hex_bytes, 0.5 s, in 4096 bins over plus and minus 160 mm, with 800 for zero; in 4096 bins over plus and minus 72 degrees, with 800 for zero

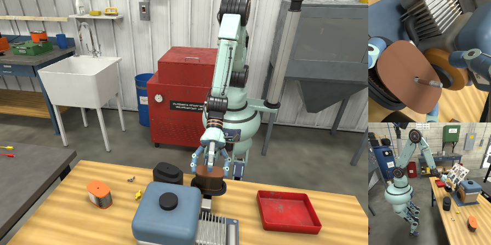R 94 545 598, -14 63 -77, -91 -39 -16, 89, tips 0 -62 146, 28 17 144, -51 34 147. Base. Camera 740, 0 51 86, 100 -1 0

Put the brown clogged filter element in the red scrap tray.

87784879D80080080081680081E7FE7ED7F37FD7FD7E27F7800800800
